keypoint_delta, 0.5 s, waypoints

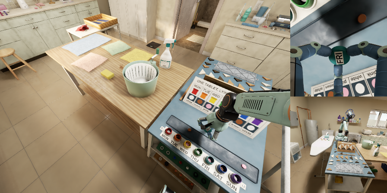R 342 590 246, 0 100 0, 12 0 99, 33, tips 0 -23 132, 22 12 131, -22 12 132. Base. Camera 665, 0 77 64, 100 0 0

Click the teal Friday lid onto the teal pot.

R495501392518500514483501482t500516490i478488485m523488484 B500500500
